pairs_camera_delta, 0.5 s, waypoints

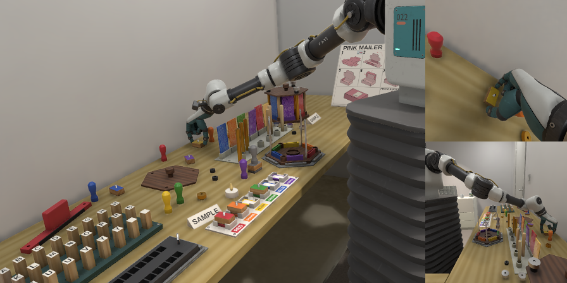R -55 -3 1677, 10 94 31, -78 -12 62, 33, tips 15 14 124, 15 80 125, 6 44 75, -10 41 66, -21 39 60. Base. Camera 546, -10 -94 -32

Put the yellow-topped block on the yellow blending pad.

position x=+1 y=+4 z=+1 rotation rx=+0.4 ry=+0.0 rz=-0.2 grip=-8 thumb thumb_x=+0 thumb_y=+6 thumb_z=+0 index index_x=+0 index_y=-5 index_z=+0 middle middle_x=+0 middle_y=+0 middle_z=-1 ring ring_x=+0 ring_y=+0 ring_z=+0 little little_x=+0 little_y=+0 little_z=-1 | base forward=+0 left=+0 turn_left=+0.0
